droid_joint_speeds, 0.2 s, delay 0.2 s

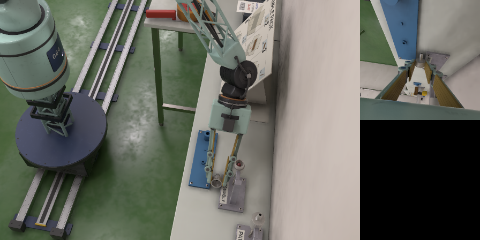R joints 16 58 87 -63 45 125, 869 -462 46, -3 -65 -76, 100 -2 -3, 35. Torso joints 174. Camera 850 -1036 1172, -10 56 -82, 98 18 0

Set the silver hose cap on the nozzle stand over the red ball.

[0.00, -0.22, 0.43, -0.82, -0.20, -0.92, 0.86, 0.000]
